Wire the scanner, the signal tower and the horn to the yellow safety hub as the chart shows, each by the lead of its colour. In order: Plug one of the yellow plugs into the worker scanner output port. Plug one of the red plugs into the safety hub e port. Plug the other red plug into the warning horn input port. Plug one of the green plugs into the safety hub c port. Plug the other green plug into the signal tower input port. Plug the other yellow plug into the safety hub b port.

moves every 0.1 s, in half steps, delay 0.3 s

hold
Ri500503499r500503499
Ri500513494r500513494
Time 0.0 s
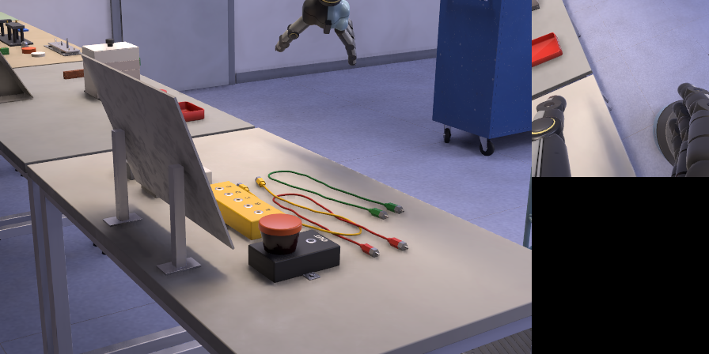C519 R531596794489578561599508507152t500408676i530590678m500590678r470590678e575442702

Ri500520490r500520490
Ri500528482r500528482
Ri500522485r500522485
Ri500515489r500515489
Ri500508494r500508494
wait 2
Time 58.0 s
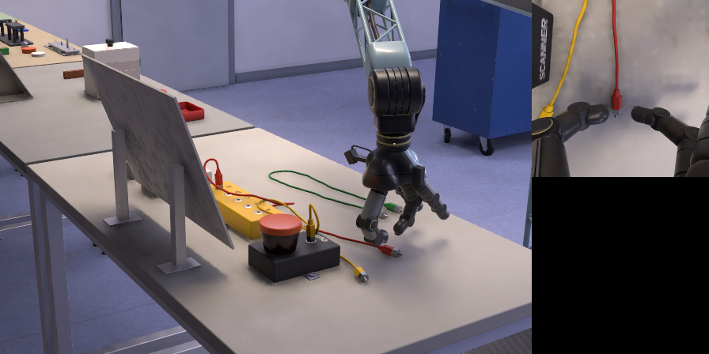C519 R557651618504600505571494570028t500473657i530624657m500525660r470625657e555530718

R502522494498496499500
R502532494
R501534498
R500530500
R498520499
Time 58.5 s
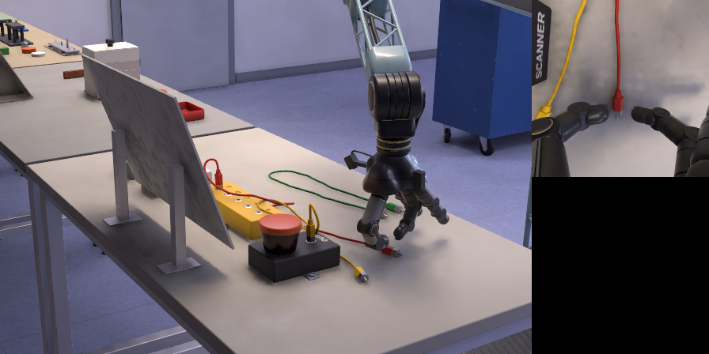C519 R557654617504600503570495572028t500473657i530624657m500525660r470625657e556531718

R500512500
hold
Rt500499502
hold
Rt500500502m500499500
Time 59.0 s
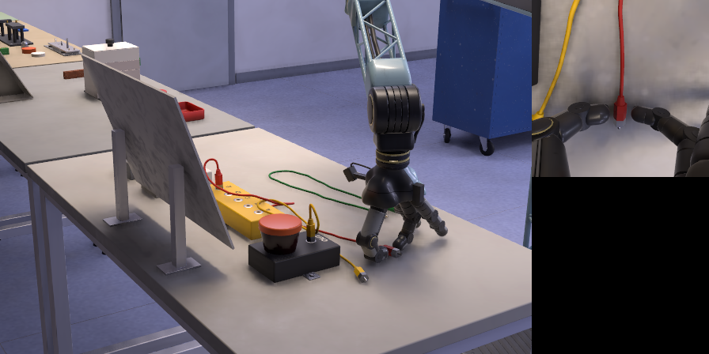C519 R556659616503600503570495572027t500474656i530624657m500525660r470625657e557535716

R503500503t500503502m500495500
R503494503
R502494501t500504501m500495500
Rt500504500m500495500
R500498500m500495500
Rt500503500m500495500
Rt500504500m500495500
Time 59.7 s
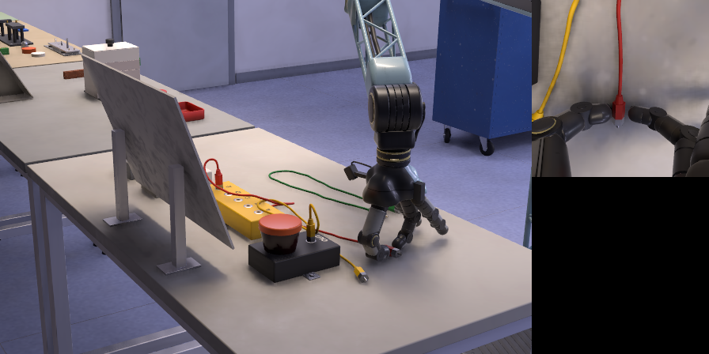C519 R557658617503600503570495572020t500477658i530624657m500520660r470625657e557534717

Rt500504500m500495500
Rt500500499m500499500
R500498500t500502498i500499501m500496497r500498502
R500492500i500498502r500497503
R500484500t500504498i500497502m500494497
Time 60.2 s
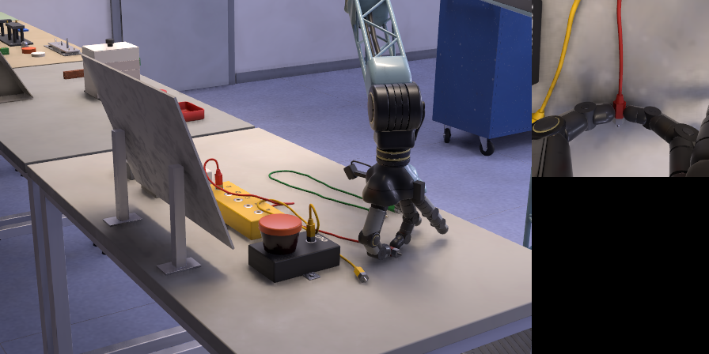C519 R557658617504600503570495572010t500481659i530624657m500514661r470625657e557534716

R499470502i500497502r500497503
R499460502i500498502
R500470500t500504498i500495504m500494497r500497502
R502488501i500494505m500493497
Rt500505498i500496503m500492496r500497502
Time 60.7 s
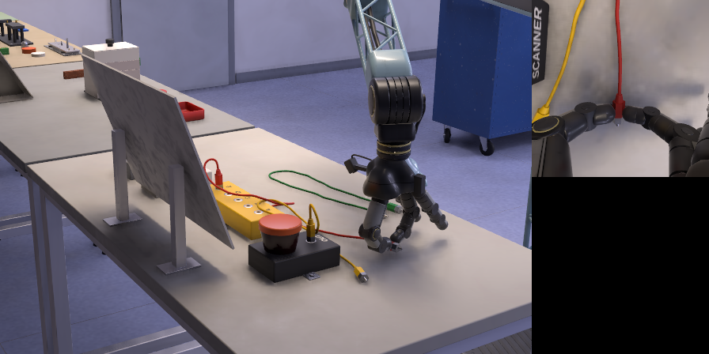C519 R557653617504600503570495572008t500481657i530621660m500513659r470622660e556532717

Ri500497502m500491496r500495504
R501496502502500501500t500506497i500497502m500490495r500494504
R514474510505498506500t500507497i500496502r500495504
R529448521507496512500i500497502m500488494r500496503
R540422546509494519500e492416512
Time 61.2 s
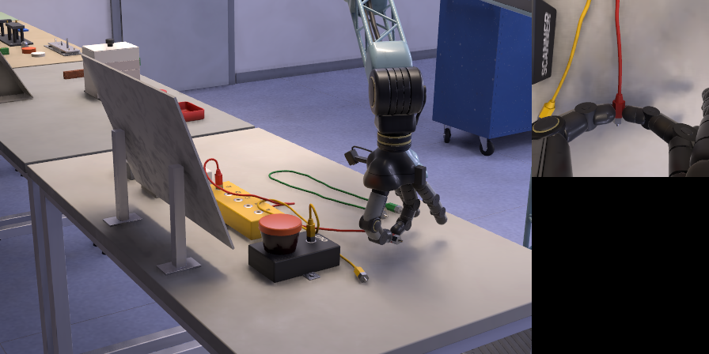C519 R557651617504600503570495572008t500481658i530615665m500512660r470617664e555530718

R543416572511494524500t500508496i500498501m500486492r500497502
R532422593515492526500t500509496i500498502
R522434607518492524500t500510495i500497502m500485491r500498501
R508450617518492524500m500484490r500498501
R496464624520494525500e499432531
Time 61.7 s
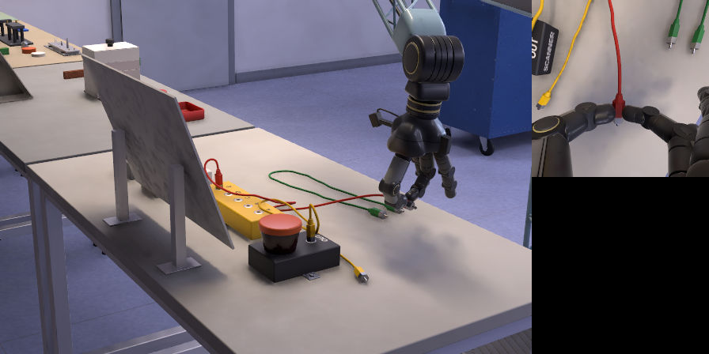C519 R565635628488599510567501574007t500482658i530611667m500512660r470611668e554513720

R484474627520494523500t500511494i500498501m500483489r500498501
R476480627518494522500
R467486624518494522500t500512494i500498501m500481488r500497502
R457490621518494522500i500498502e500466529
R446494615520494523500t500513493i500497502m500480487r500497502
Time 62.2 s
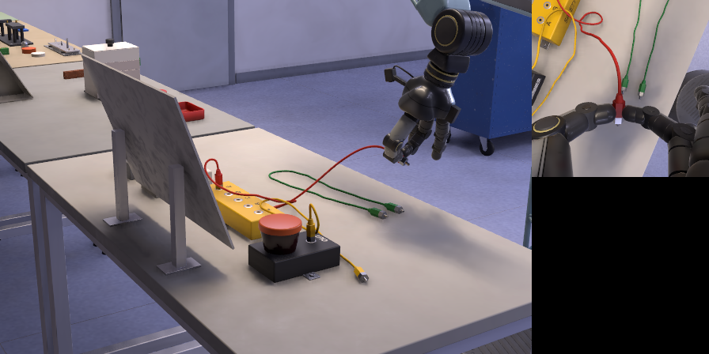C519 R564624659466592522561504579007t500482658i530608669m500512660r470608669e554492728

R440494609520494523500m500479486
R445494586516494522500
R455494559512496516500t500514492i500498501m500477485r500497501
R472496529
Ri500497501m500476484r500497501
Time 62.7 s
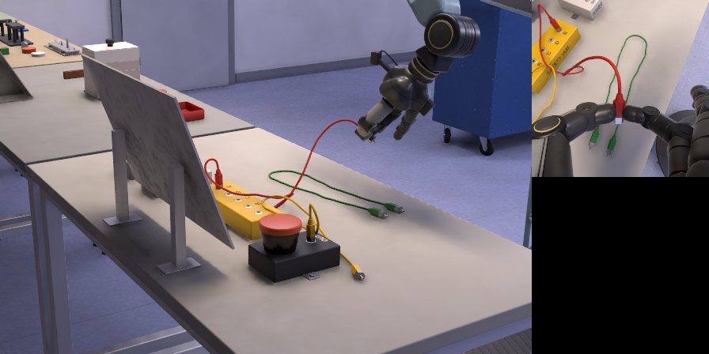C519 R551621689447579531555503584007t500482658i530604672m500512661r470605671e553482736

R499500502
R500502500501500502500t500515491i500497501m500475482r500498501
hold
Rt500516490i500498501m500474481r500497502
hold
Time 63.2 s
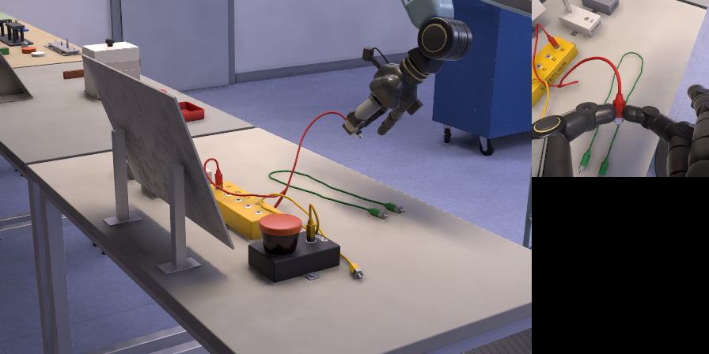C519 R546621694443575534554503584006t500482658i530601673m500512661r470601673e554480738

Rt500517490i500497502m500473480r500497502
Rt500517489m500472479
R502500501
Rt500518489i500497501m500471478r500498501
hold
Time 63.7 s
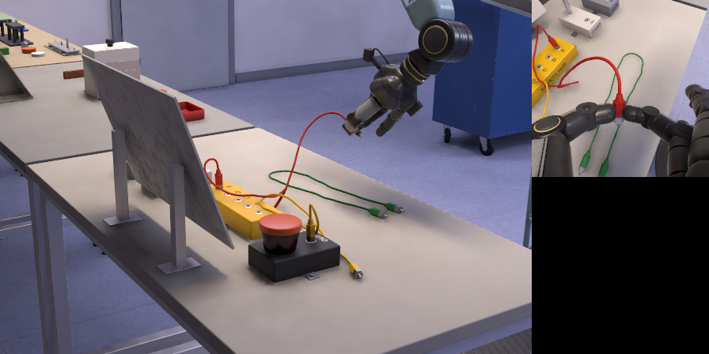C519 R546621694442574534553503584006t500482658i530598674m500512661r470598675e554480737

hold
R482502524503496503500
R463504547506492508500e493500523
R439506569508488515500
R424508577511486520500
R414508576512484522500
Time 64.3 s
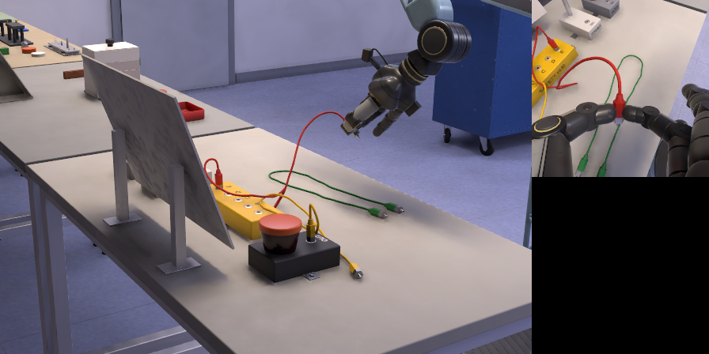C519 R544621697440573534552503585006t500483658i530595676m500512661r470596676e554480737

R410508571512482522500
R404508567511482524500
R401510564509482526500
R398512559509482526500
R396512554509482526500
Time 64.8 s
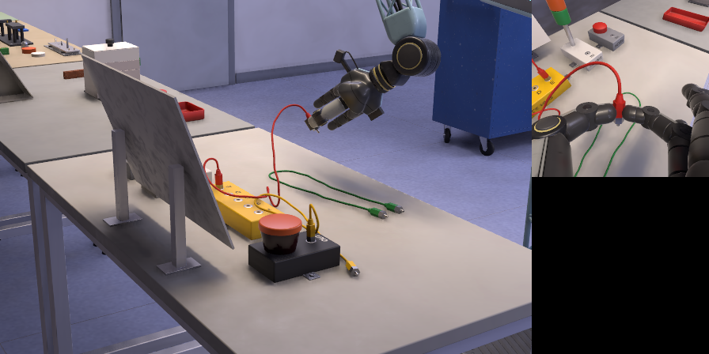C519 R523623716424558531539502592006t500483658i530595676m500512661r470596676e551481744

R393510549508482528500
R392512545506482527500
R389514542507482525500
R388516539505482525500
R387516535503482524500
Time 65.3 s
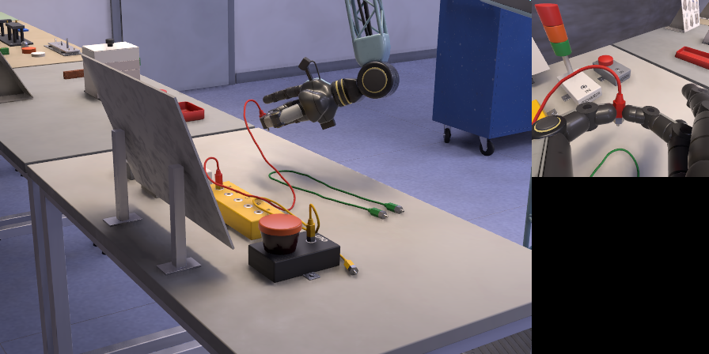C519 R495626730410537522524502597006t500483658i530595676m500512661r470596676e548489748

R386516530504484522500
R386520526504486520500
R387522522502486520500
R386524518501488517500
R389526514500492513500
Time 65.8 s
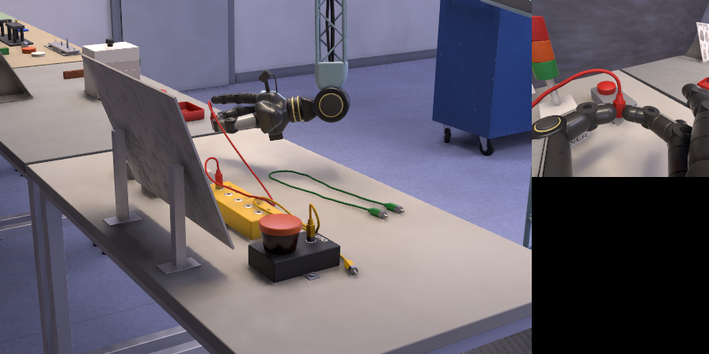C519 R466630739402517509510500600006t500483658i530595676m500512661r470596676e544503753

R408522508500494506500
R434518503
R465508500499498502500
R488502498
hold
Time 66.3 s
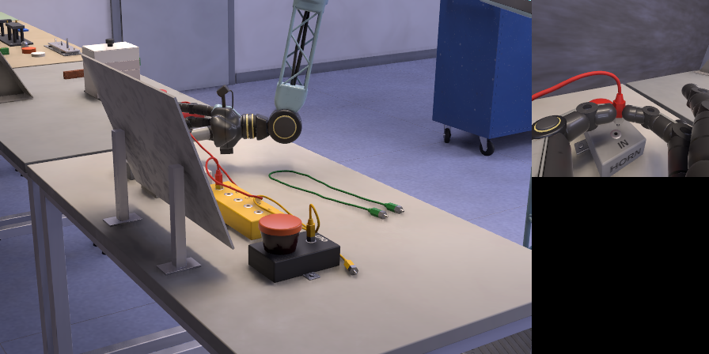C519 R439636742400505502502500600006t500483658i530595676m500512661r470596676e542521757

hold
hold
R505516497
R512528495e503522489
R511528497
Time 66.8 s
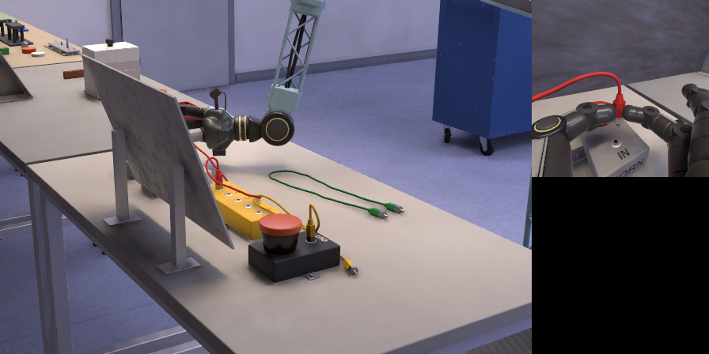C519 R436637742400505501501500600006t500483658i530595676m500512661r470596676e542524758

R502516499500500500500
R500512500
R500512500
R501514498
R500512500
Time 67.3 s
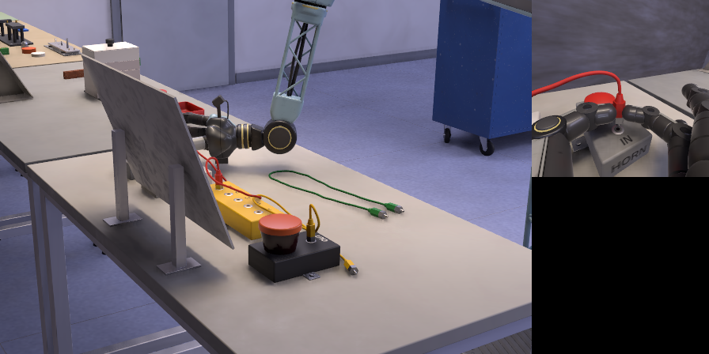C519 R438642742400505502502500600006t500483658i530595676m500512661r470596676e542529756

R500510500
Rt500517490m500471477r500499500
hold
hold
R500510500
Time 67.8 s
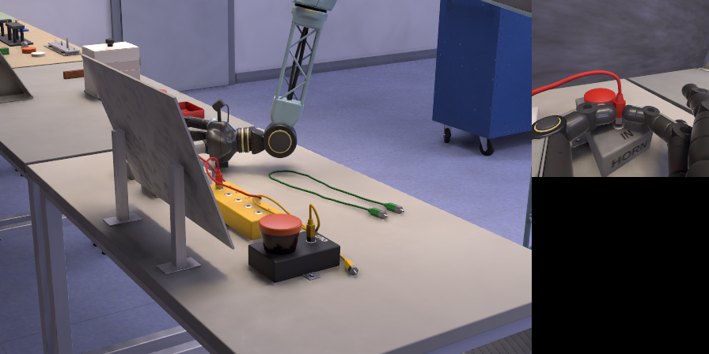C519 R438644742400505502502500600006t500483658i530595676m500512661r470595676e543531756

R500516500
R500520500
R500524500
Rt500518489m500472480
hold
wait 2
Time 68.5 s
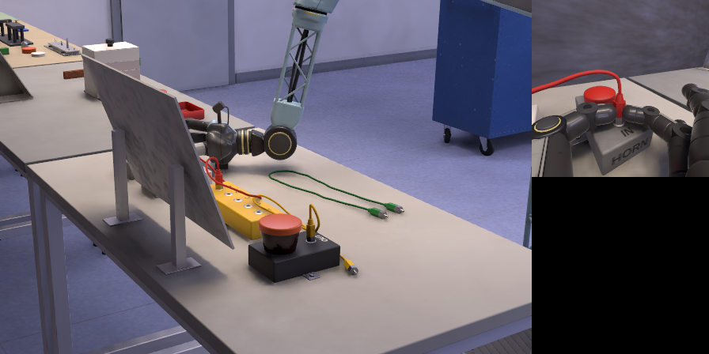C519 R438645742400505502502500600006t500483658i530595676m500512661r470595676e543533756

hold
R500506500
R500500500
R500498500
hold
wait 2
